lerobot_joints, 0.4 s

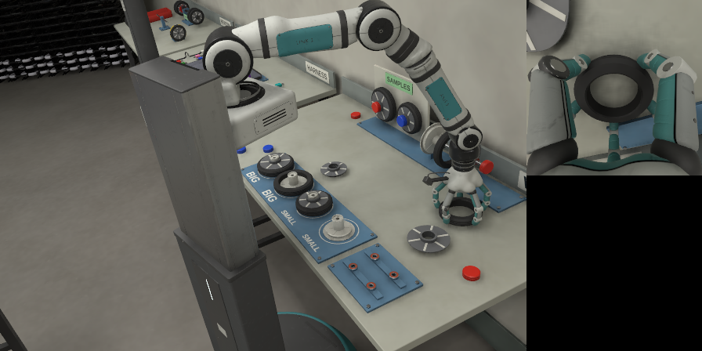R joints 36 82 69 0 28 -34, 534 -342 21, 0 0 -100, 100 -3 0, 113, tips 0 -65 147, 61 -21 147, 38 52 147, -38 51 147, -61 -21 147. Torso joints 932. Base. Camera -529 -981 957, 46 72 -53, 77 -61 -17
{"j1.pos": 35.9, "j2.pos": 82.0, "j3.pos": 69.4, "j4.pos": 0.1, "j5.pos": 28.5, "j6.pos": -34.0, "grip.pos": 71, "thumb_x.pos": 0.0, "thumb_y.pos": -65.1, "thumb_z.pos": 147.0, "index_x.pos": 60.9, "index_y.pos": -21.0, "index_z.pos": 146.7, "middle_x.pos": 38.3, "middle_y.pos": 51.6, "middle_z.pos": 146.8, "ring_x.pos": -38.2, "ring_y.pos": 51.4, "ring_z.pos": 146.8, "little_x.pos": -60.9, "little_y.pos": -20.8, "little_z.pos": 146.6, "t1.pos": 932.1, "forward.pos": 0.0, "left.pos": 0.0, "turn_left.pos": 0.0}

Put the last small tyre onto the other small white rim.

{"j1.pos": 35.9, "j2.pos": 79.0, "j3.pos": 73.0, "j4.pos": 0.2, "j5.pos": 27.8, "j6.pos": -34.1, "grip.pos": 62, "thumb_x.pos": 0.0, "thumb_y.pos": -52.4, "thumb_z.pos": 146.9, "index_x.pos": 35.0, "index_y.pos": -11.0, "index_z.pos": 143.7, "middle_x.pos": 23.2, "middle_y.pos": 31.5, "middle_z.pos": 144.8, "ring_x.pos": -22.2, "ring_y.pos": 31.2, "ring_z.pos": 143.8, "little_x.pos": -36.3, "little_y.pos": -11.7, "little_z.pos": 144.4, "t1.pos": 932.3, "forward.pos": 0.0, "left.pos": 0.1, "turn_left.pos": 0.0}
